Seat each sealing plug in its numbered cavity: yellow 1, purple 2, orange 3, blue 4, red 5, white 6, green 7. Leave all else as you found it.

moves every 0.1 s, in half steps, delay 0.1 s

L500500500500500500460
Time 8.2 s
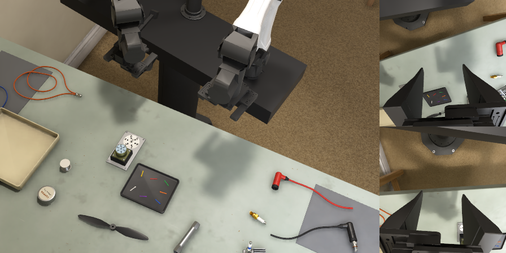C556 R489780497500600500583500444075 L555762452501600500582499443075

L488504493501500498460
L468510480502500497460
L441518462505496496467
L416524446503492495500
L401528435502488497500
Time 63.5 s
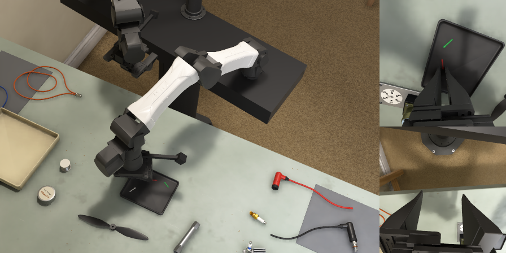C556 R489780497500600500583500444075 L501803410505600499504499400009

hold
hold
L505522503503500499497
hold
L504524505504500498497
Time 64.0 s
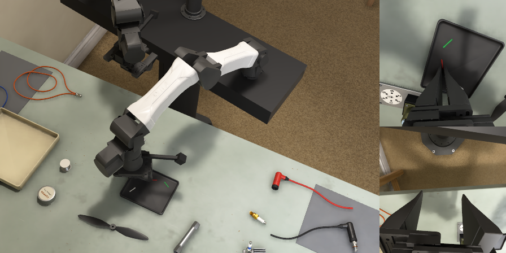C556 R489780497500600500583500444075 L501803410505600499504499400003

hold
L506522501504500498504
L505522503
hold
hold
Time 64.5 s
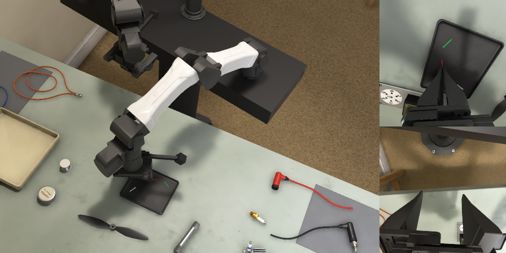C556 R489780497500600500583500444075 L501803410506600499504499400003

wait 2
L504500500500500500500
L501478498496500502500
L495458504493498507500
L488440504487494513500
L473424509473486528500
L460420515464478544500
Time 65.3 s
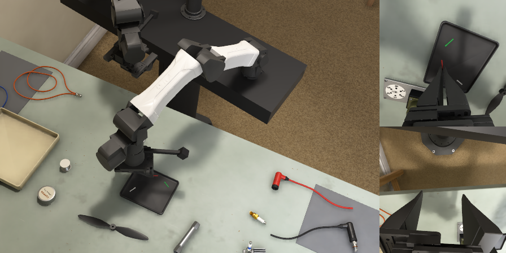C556 R489780497500600500583500444075 L499795411499600492508492401003

L456430527459472555500
L455448531464470560500
L459468536471472559500
L463480538476474563500
L462486540479474565500
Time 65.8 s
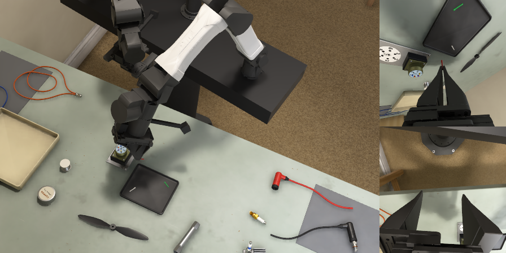C556 R489780497500600500583500444075 L488784419456579458542477412003

L461486542482476568500
L456488541486480573500
L456492541491484572500
L463506534499488560500
L472514527502492543500
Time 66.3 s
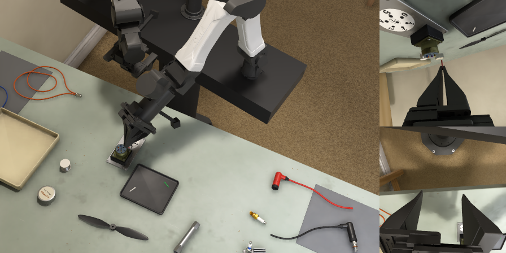C556 R489780497500600500583500444075 L479783427431548446560496420003

L485516517503496523500
L494512510502500508500
hold
hold
L498512499502498501500
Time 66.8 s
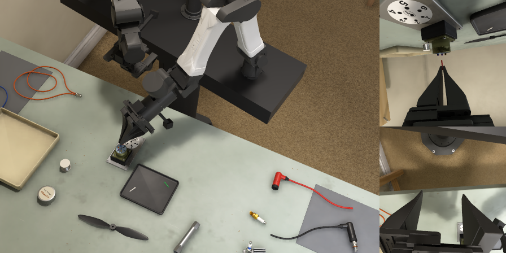C556 R489780497500600500583500444075 L477784428427540444562503421003

L497514493
L495512497500498500500
hold
L498498496
hold
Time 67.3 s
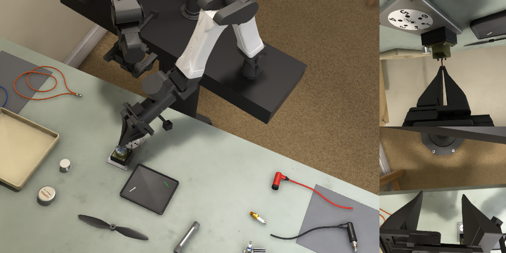C556 R489780497500600500583500444075 L477786428428541444563503422003

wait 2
L500508500500500500500
L502516504501500498500
L503522507502500497500
L509520505503500495500
L507512507
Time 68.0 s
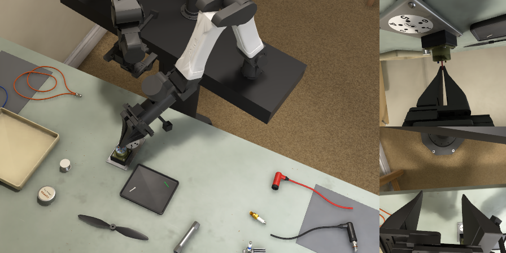C556 R489780497500600500583500444075 L477788427429541443563503423003

L506508509502500497500
L511508509502500497500
L513510510
L514510511
L513510513
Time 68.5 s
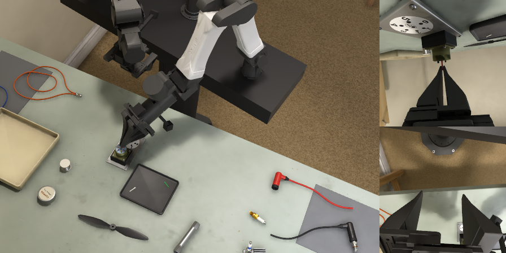C556 R489780497500600500583500444075 L478787428428541443563503422003

hold
L511508509
hold
hold
hold
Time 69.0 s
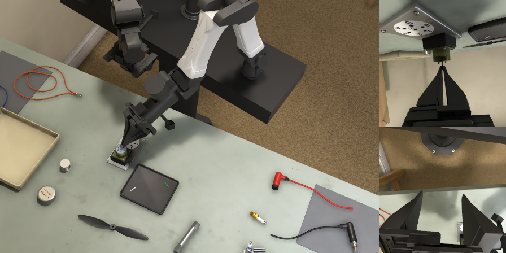C556 R489780497500600500583500444075 L479788429428541444563503422003

L507514504
L505520503503500495500
hold
L503518502
L503512499502500497500
L501508498501500498500
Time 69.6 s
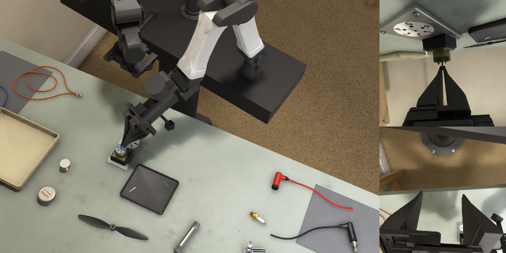C556 R489780497500600500583500444075 L479788429429541444563503422003

hold
hold
L498504499500500500507
L496502500
L497502498
L498502499500500500500
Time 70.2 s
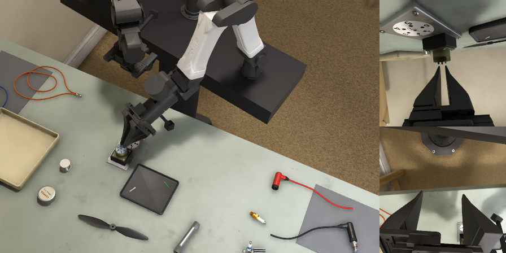C556 R489780497500600500583500444075 L478788429428541443563503422010

L500498500
L502490501499500502500
L501482505498500503500
L500476504
L500480500498500503500
hold
